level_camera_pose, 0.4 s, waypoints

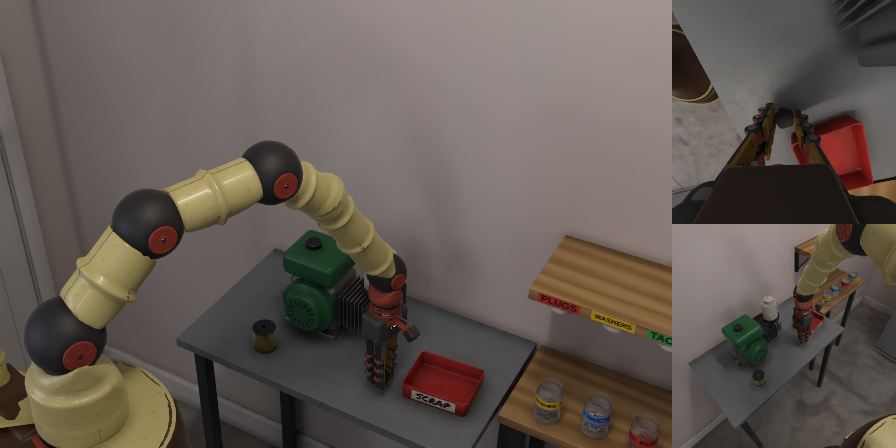R 89 1440 1497, -1 100 -1, 73 1 69, 29. Camera 1483, -1 57 82, 100 1 0
R522860624499600499573501569029

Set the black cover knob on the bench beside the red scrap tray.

R522864624500600499572501569019
